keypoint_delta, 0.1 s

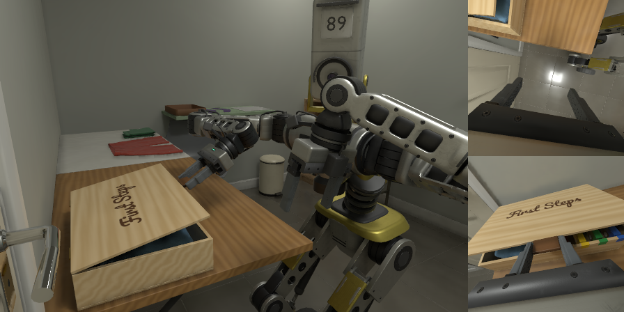R -124 284 768, -76 53 -39, -46 0 89, 50. L 141 242 537, -20 97 9, 89 14 44, 90. Base. Camera 423, 0 27 96, 100 -1 0

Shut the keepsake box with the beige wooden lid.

R503511501499504506505504491 L500500500
